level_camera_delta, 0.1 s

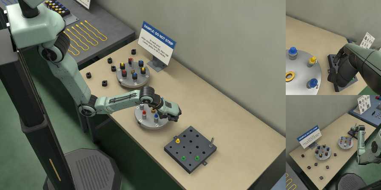R 142 1330 987, 1 100 1, 100 -1 6, 10, tips 22 36 128, 24 77 130, 8 53 89, -13 49 80. Base. Camera 2328, 0 75 66, 100 0 0

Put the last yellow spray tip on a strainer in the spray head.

R525515456499500499499t500500500i499501500m500500500r500500500 B500500500
